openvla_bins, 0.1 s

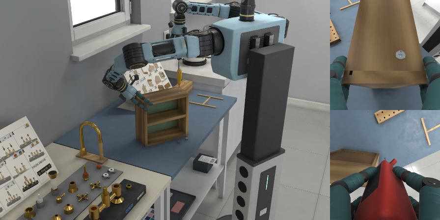R 76 -328 2093, 0 90 44, 80 -26 54, 21, tips 19 -19 130, 19 19 130, -19 16 130, -19 -16 130. L -116 -43 1979, 63 49 61, 47 38 -79, 112, tips 19 66 131, 19 -66 131, -19 -66 131, -19 65 132. Base. Camera 1869, 0 -90 -43

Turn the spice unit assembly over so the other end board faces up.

128 128 128 128 128 128 15 128 128 128 128 128 128 128 128 128 128 128 128 128 128 128 128 128 128 241 128 128 128 128 128 128 128 128 128 128 128 128 128 128 128
